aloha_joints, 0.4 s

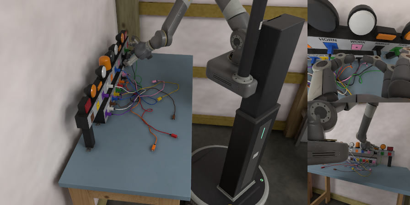R joints 6 43 48 127 38 -47 45, 586 367 1042, 68 44 -58, 63 -76 15, 19, tips 0 -23 158, 30 122 159, 0 20 160, -30 125 157. Torso joints 860. Base. Camera -620 1119 1778, 63 -50 -60, -62 -78 0
[0.111, 0.758, 0.832, 2.218, 0.668, -0.823, 0.793, 0.13, 0.000, -0.023, 0.158, 0.030, 0.122, 0.159, 0.000, 0.020, 0.160, -0.030, 0.125, 0.157, 0.860, 0.000, 0.000, 0.000]

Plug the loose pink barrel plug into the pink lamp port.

[0.425, 0.720, 0.892, 2.268, 0.281, -0.374, 0.610, 0.13, 0.000, -0.022, 0.158, 0.030, 0.126, 0.156, 0.000, 0.020, 0.160, -0.030, 0.125, 0.157, 0.860, 0.000, 0.000, 0.000]
